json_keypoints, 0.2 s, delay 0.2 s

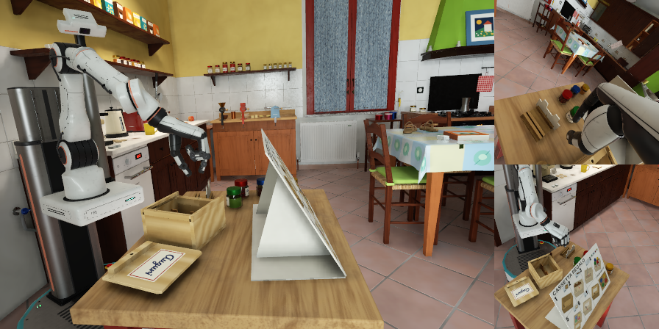R 594 83 905, 6 7 -100, 59 80 9, 8, tips 21 45 176, 22 88 178, 8 62 105, -14 57 94, -30 55 84. Base. Camera 1223 -592 1122, -52 82 -23, 85 52 -6
{"arm": {"points": [586.6, 74.3, 1024.7, 585.7, 71.1, 903.9, 602.4, 93.9, 906.5], "thumb": [21.3, 45.3, 176.1], "index": [22.4, 88.1, 178.0], "middle": [8.4, 61.9, 105.1], "ring": [-13.9, 57.2, 94.1], "little": [-30.1, 55.3, 84.2]}, "base": [0.0, 0.0, 0.000]}

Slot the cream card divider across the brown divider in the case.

{"arm": {"points": [558.2, 147.3, 1020.9, 558.2, 144.4, 900.1, 580.5, 161.5, 903.0], "thumb": [21.3, 46.0, 176.1], "index": [23.0, 88.0, 178.0], "middle": [8.3, 62.2, 104.8], "ring": [-13.9, 57.3, 94.1], "little": [-29.7, 55.3, 84.3]}}
